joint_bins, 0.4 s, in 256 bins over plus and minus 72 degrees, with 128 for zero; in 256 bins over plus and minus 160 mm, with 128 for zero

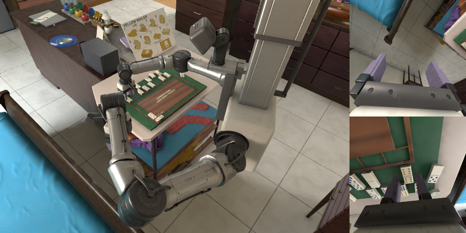R joints 85 25 -92 60 88 -84 -122, 674 -200 53, 0 0 -100, 39 92 0, 36. L joints 125 56 -103 113 114 -98 56, 438 281 303, 0 0 -100, 0 -100 0, 94. Torso joints 232. Base. Camera 90 761 1010, 20 -67 -72, -95 -31 3

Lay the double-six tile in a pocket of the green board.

127 128 128 127 128 129 128 97 128 128 128 128 128 128 128 255 128 128 128 128
